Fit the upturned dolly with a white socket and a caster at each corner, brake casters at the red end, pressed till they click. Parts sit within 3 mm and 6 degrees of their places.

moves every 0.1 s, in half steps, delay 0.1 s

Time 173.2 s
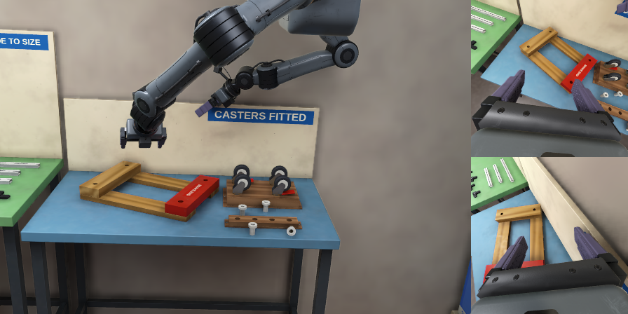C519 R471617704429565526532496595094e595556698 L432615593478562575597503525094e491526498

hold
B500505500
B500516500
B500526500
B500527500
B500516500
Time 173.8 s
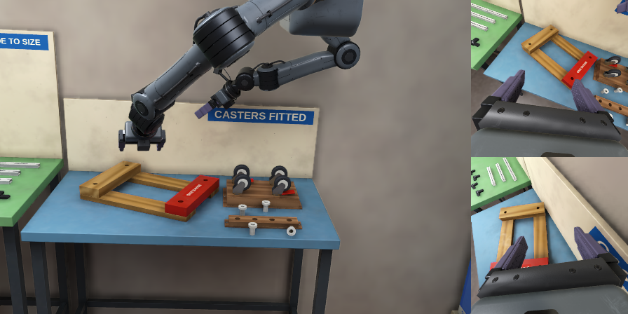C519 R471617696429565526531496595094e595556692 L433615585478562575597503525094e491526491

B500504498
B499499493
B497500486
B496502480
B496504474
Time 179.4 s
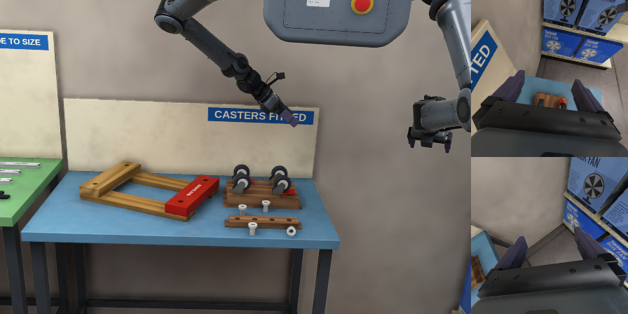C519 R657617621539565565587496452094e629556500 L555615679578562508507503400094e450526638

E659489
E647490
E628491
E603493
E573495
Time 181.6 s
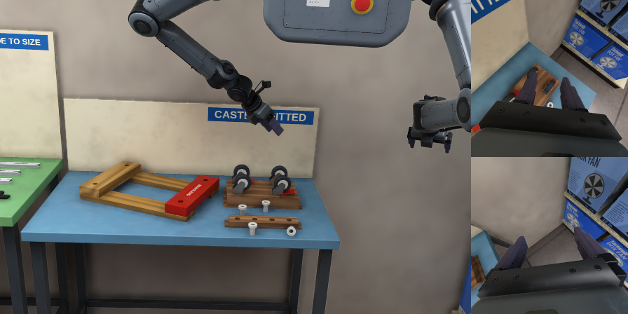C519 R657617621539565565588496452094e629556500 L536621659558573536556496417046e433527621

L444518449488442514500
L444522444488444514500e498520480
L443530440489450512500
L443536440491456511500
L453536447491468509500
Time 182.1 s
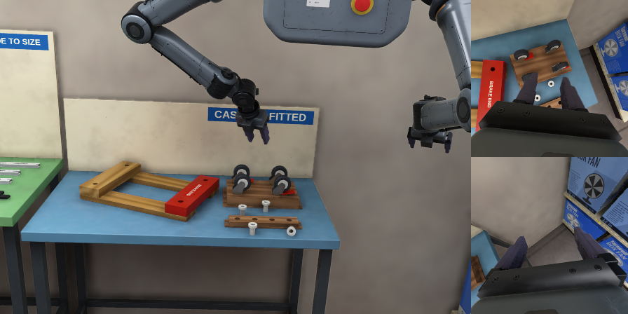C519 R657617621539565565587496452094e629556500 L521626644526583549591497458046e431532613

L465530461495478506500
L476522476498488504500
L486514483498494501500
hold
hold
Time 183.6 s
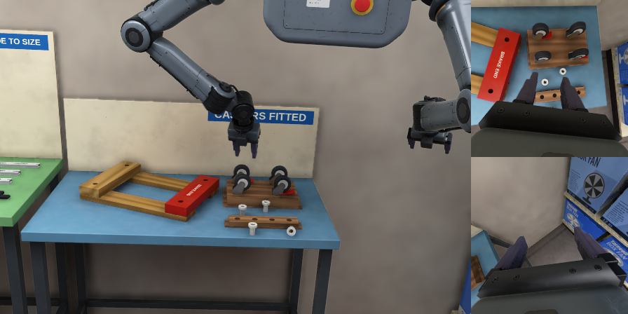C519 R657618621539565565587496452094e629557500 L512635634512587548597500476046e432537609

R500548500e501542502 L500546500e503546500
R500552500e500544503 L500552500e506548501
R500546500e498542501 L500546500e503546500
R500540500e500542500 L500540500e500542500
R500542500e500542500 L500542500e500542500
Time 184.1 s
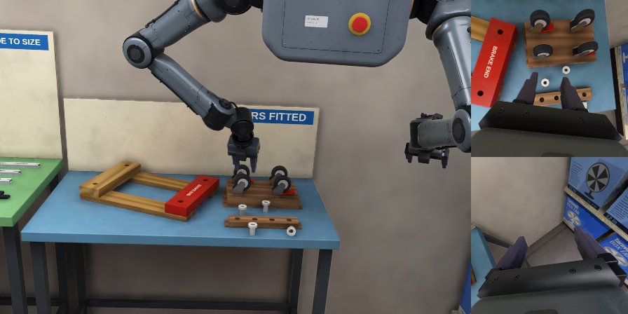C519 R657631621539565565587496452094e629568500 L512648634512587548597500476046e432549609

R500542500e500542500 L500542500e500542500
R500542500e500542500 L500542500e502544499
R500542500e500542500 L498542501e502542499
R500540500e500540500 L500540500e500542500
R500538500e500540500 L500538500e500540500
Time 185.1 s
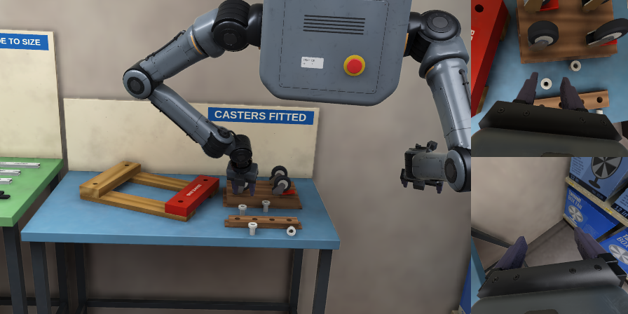C519 R657652621539565565588496452094e629591500 L512668634512587548597500476046e432571609

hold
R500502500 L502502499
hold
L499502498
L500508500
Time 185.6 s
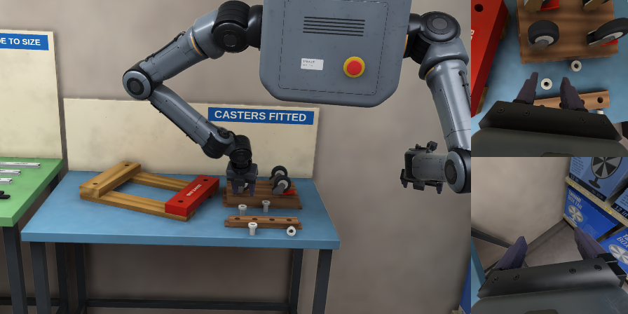C519 R657652621539565565587496452094e629591500 L512669634512587548597500476046e432571609

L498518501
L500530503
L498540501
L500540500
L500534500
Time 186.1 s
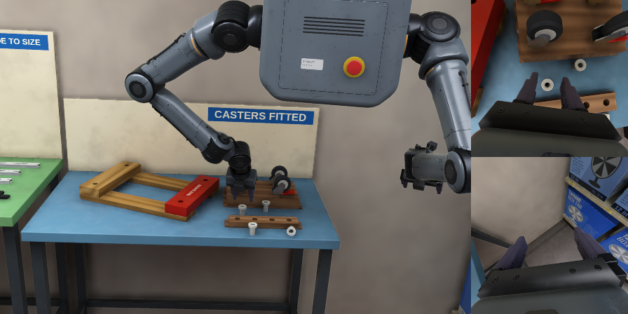C519 R657652621539565565587496452094e629591500 L511675634512587548597500476046e434574609

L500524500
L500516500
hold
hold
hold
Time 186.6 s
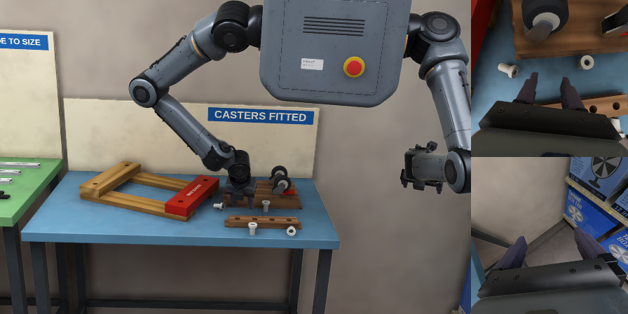C519 R657652621539565565587496452094e629591500 L511681634512587548597500476046e436577609

L500490500
L500478500
L498464501
L498456501
L500462500
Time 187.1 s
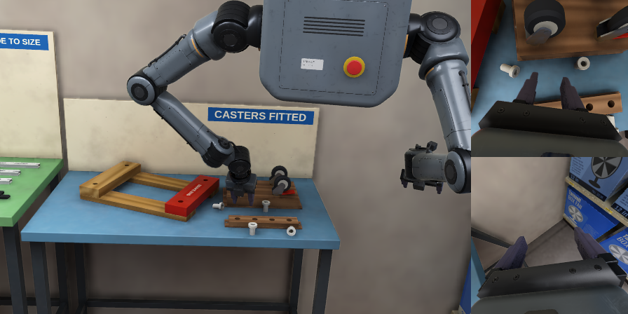C519 R657652621539565565587496452094e629591500 L511676634512587548597500476046e434575609

L501476502
L501490502
hold
hold
L500498500501500502500
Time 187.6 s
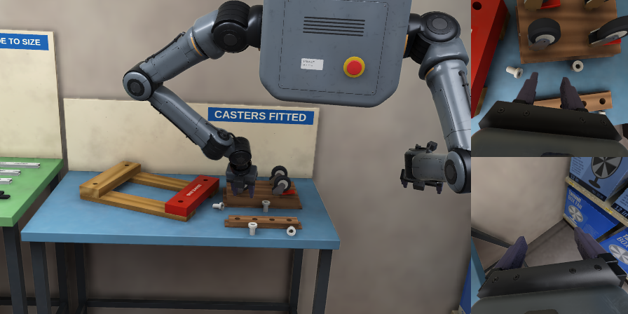C519 R657652621539565565587496452094e629591500 L511670634512587548597500476046e432572609

hold
hold
hold
L494502502499492498488
L486502505500484497500
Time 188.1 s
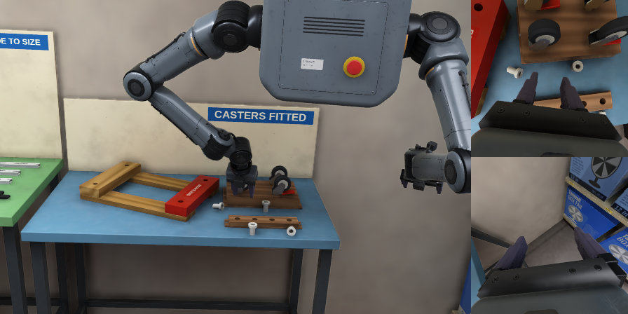C519 R657652621539565565587496452094e629591500 L511670634511587549597500477046e432572609

L476502507500470497500
L471502511499458496500
L469502512498448494500
L470500509499440491500
L473500507499438491500
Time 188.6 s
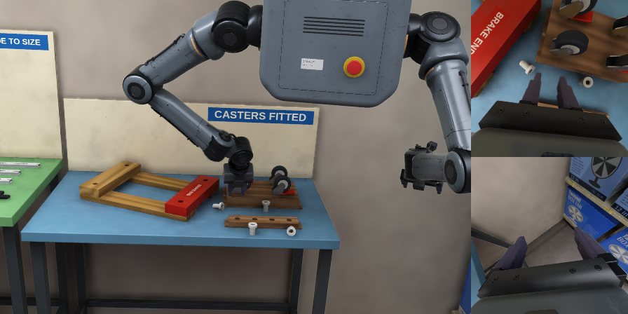C519 R657652621539565565587496452094e629591500 L504671637497587550599495515034e432574607

L475502506500438493500
L475502506500438493500
L476502504500438493500
L475504506498440494500
L476506507500444493500
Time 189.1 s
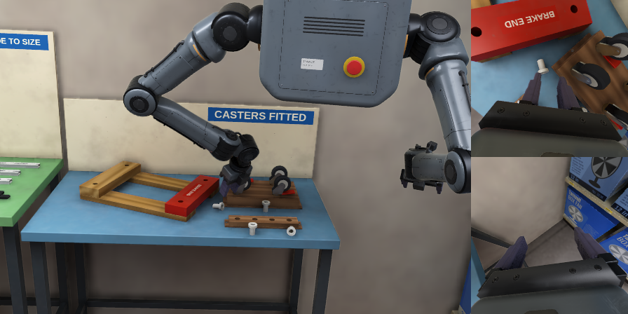C519 R657652621539565565587496452094e629591500 L497671638476588541573489568034e433580598

L473508507500452493500
L474508508499462496500
L480506507500474497500
L489504508502486499500
L493502505500494500500
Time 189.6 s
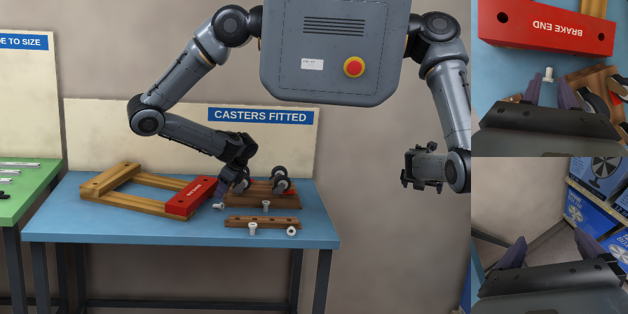C519 R657652621539565565587496452094e629591500 L491673639467590529543486589034e438590580

L498500501500498500500
hold
hold
hold
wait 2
L500508500
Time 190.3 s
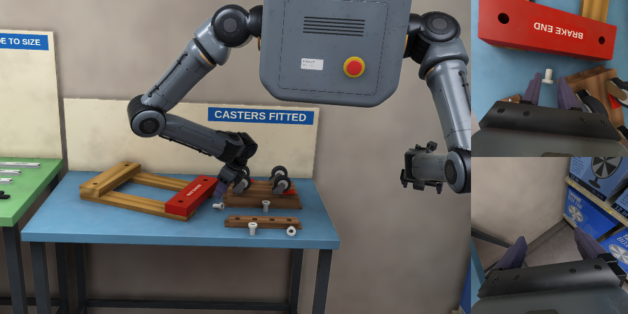C519 R657652621539565565587496452094e629591500 L491673640467590529541486590034e439590579

L498518501
L500530503
L501538504
L503540505
L503536505
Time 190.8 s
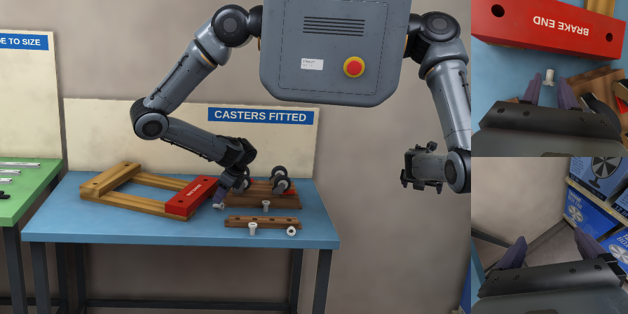C519 R657652621539565565587496452094e629591500 L490679640467590529542487590034e441592579

L502526503
L501516502
L498508501
hold
hold
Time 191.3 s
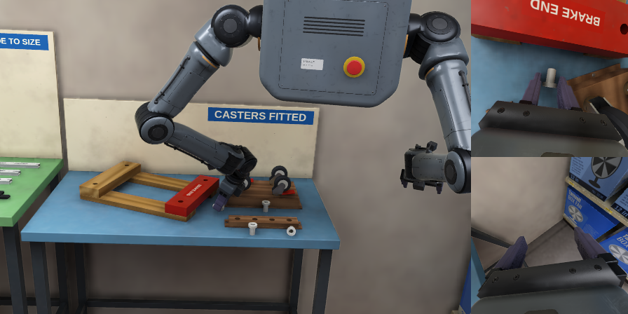C519 R657652621539565565587496452094e629591500 L491686641467590529541486590034e444595579

hold
hold
L501500502500500500466
hold
L500500500
hold
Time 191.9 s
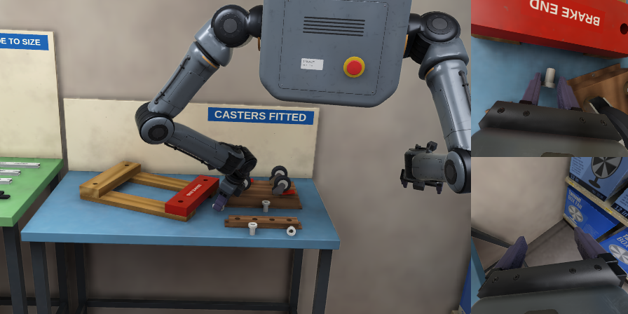C519 R657652621539565565587496452094e629591500 L491686641467590529542486590034e444595579

hold
L500492500
L500482500
L497468500503496498500
L493454497508490494500
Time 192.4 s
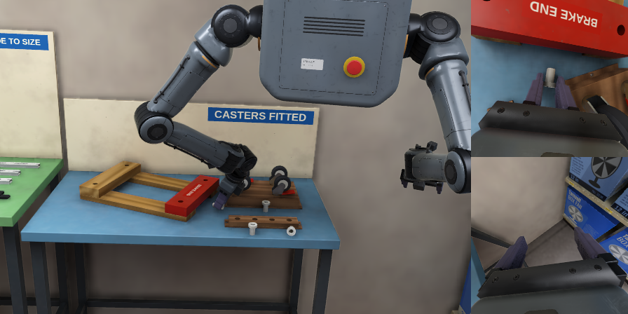C519 R657652621539565565587496452094e629591500 L491684641467590529542486590027e444594579

L484448494516478489500
L476450490525464483500
L473458489531458478500
L471468491532456475500e469466505
L473476492532456473500e478476486
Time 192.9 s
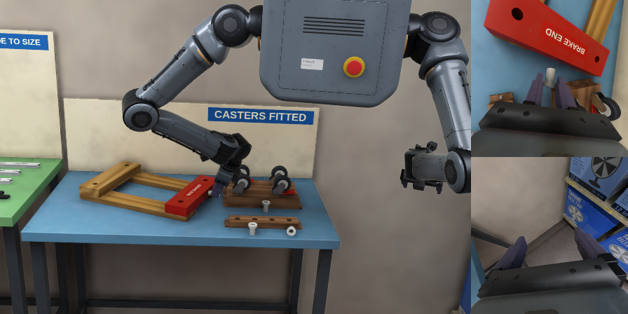C519 R657652621539565565588496452094e629591500 L486671639470588538515465593027e434585580

L476480490532458473500e484482477
L477484492531460471500e486482473
L475486493530458469500
L477486492529460468500
L480488492529462465500
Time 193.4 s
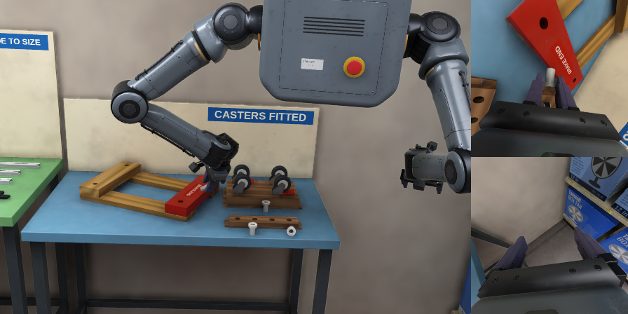C519 R657652621539565565588496452094e629591500 L479665637476582552466443575027e428579573

L478490493528462463500
L477492492527462462500
L477492492526462460500
L476492490525464458500
L473494489525466456500
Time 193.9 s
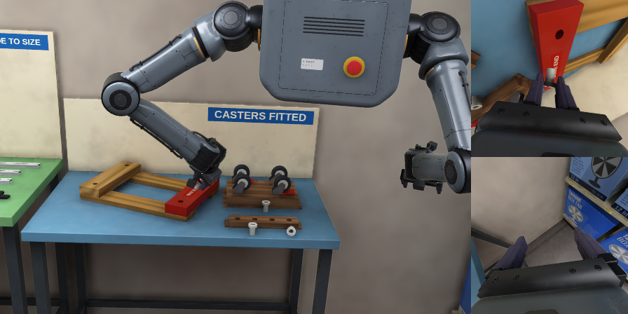C519 R657652621539565565588496452094e629591500 L473663634482574565424448539027e424572567

L469496487525466456500
L467498484523468457500
L464502484519472457500
L464508484517476461500
L467512484513480469500
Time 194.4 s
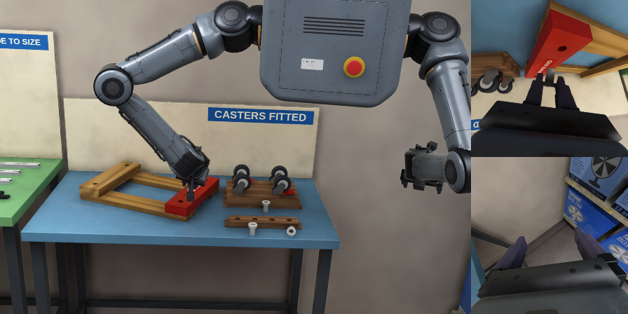C519 R657652621539565565587496452094e629591500 L465662631490564576402480503027e421565564

L476512487510486479500
L483510493507492485500
L490506497504496492500
L497502500500498497500
hold
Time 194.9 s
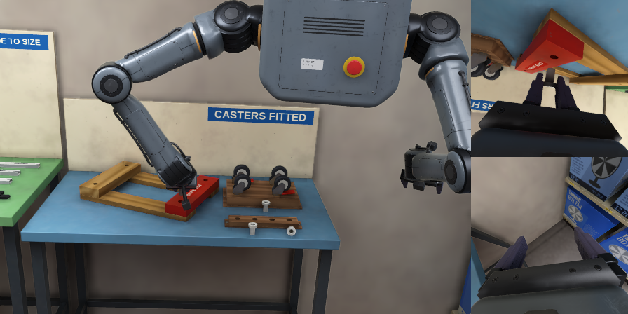C519 R657652621539565565587496452094e629591500 L459664628493559580400500491027e421564562

L500500500
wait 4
L500502500
L500504500
L499506498
L499510498
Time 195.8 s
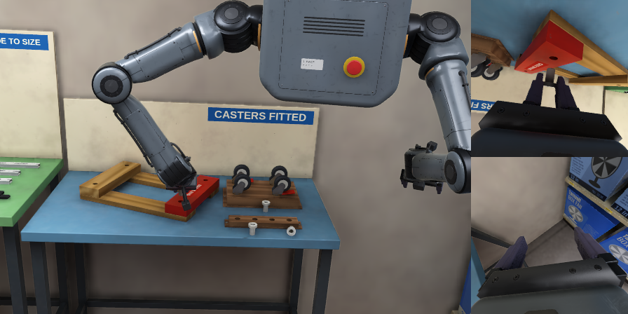C519 R657652621539565565587496452094e629591500 L459665628492559580400500491027e421565562

L500512500
L500514500
L500514500
L500514500
L500516500
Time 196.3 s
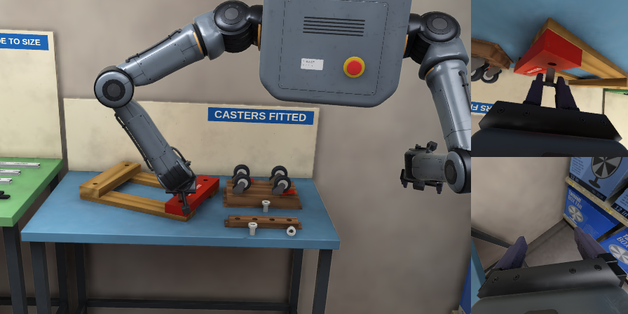C519 R657652621539565565587496452094e629591500 L458668628492559580400500490027e422567561

L499518498
L500518497e507514503
L501524494
L503524493
hold
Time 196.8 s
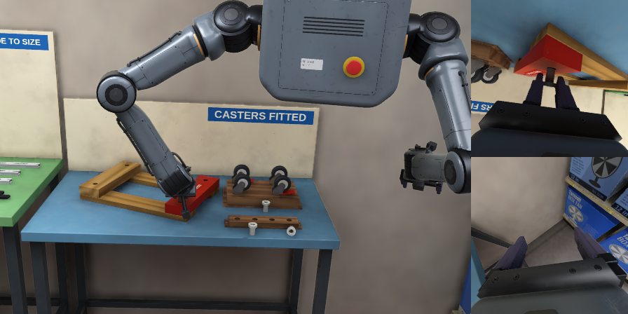C519 R656652621539565565587496452094e629591500 L458670628493556582400501491027e424570560

hold
L500506497496500501500
L502488499497500500500
L500476500
L497472502496500501500
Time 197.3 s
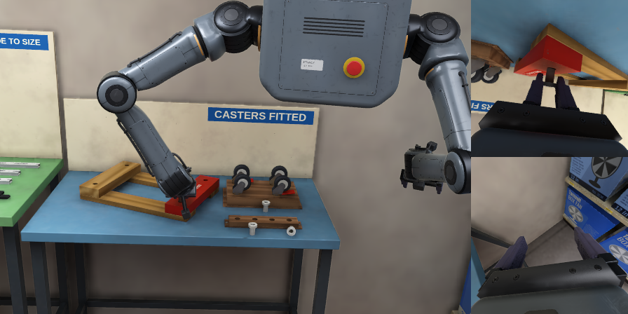C519 R657652621539565565587496452094e629591500 L459670627493557582400501490027e423569560

L498482501496500501500
L502490499496500501500
hold
hold
hold
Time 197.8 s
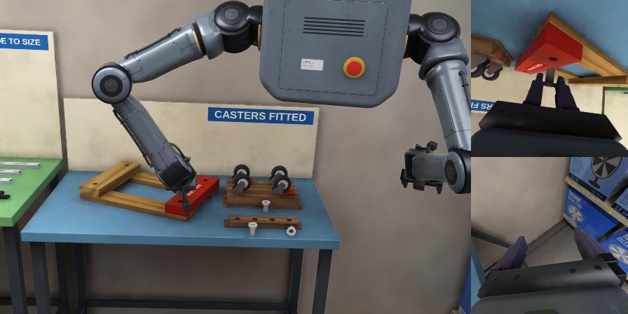C519 R657652621539565565587496452094e629591500 L458665627492560580400500490027e420565563

L500500500
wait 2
L500502500
hold
L500504500
L499508498
L499510498501500502500
L500512500
